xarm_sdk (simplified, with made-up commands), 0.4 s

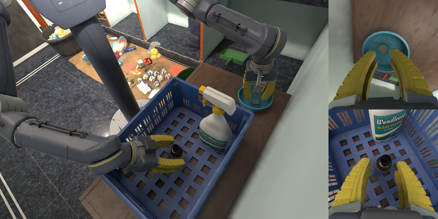R 756 -105 64, 24 65 -72, 94 -34 0, 66. L 799 293 40, 11 8 -99, -83 -54 -14, 34. Camera 956 -206 629, -51 28 -81, 65 75 -15
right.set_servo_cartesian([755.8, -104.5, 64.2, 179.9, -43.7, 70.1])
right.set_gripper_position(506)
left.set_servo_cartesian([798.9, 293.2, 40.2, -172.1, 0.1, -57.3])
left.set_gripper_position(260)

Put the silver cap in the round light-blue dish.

right.set_servo_cartesian([756.1, -107.1, 158.0, 179.9, -43.7, 70.1])
right.set_gripper_position(502)
left.set_servo_cartesian([776.9, 291.3, 116.3, -172.1, 0.1, -57.3])
left.set_gripper_position(462)
